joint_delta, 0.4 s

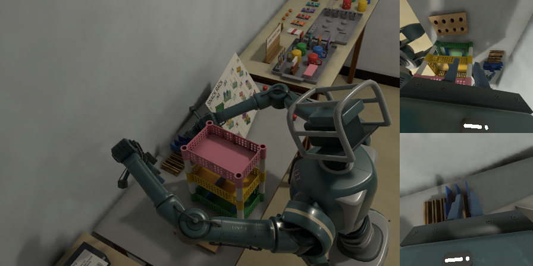R joints 90 23 -106 67 -126 50 68, 716 -158 96, 71 -4 -71, -7 -100 -1, 20. L joints 109 35 -86 52 -63 109 -82, 548 245 320, -12 -35 -93, 95 -32 0, 34. Torso joints 264. Base. Camera -75 789 1291, 43 -57 -70, -85 -52 -10

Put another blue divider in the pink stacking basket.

R464486495470476479514500 L500500500500500500500500 B500500500
